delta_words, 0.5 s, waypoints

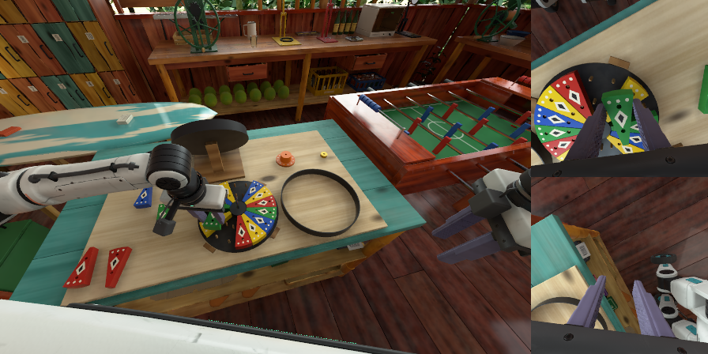R 378 375 138, 0 100 0, -38 0 -93, 45. L -154 465 248, 1 99 16, -100 0 8, 44. Base. Head 7 49. Camera 558, 0 75 66, 100 0 0

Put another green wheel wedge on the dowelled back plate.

R right 0 tipaway 0 L right 45 down 16 near 38 cw 5 close 10 B500500500
